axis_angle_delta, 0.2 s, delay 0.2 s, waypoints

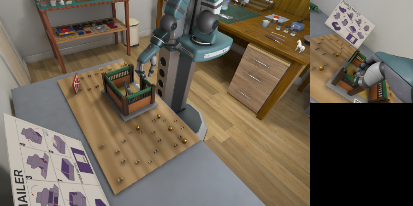R 137 -416 163, 12 -5 -99, -1 -100 5, 14, tips 15 33 124, 24 61 126, 6 61 125. Base. Camera 695 -786 653, -56 43 -70, 56 83 6

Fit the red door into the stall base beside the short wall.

position: -9.8 -10.2 2.4; rotation: 0.26 0.25 -0.93 9.8; gripper: 1.5; thumb: 0.0 -0.1 0.0; index: 0.0 0.1 0.0; middle: 0.0 0.0 0.0
base: 0.1 0.0 0.0
